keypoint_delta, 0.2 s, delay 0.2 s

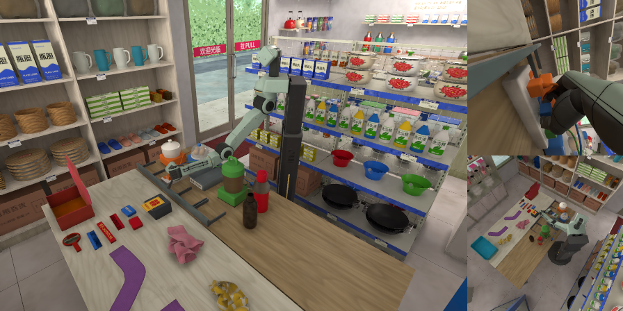R -411 990 1495, 25 72 65, -74 -29 60, 13, tips 10 35 146, 20 79 151, 8 54 75, -13 51 67. Base. Camera 1043, -1 49 87, 100 1 0

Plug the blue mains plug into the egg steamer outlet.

R500524505492495507510502492t512524493i505470490m500500500r500500500 B500500500
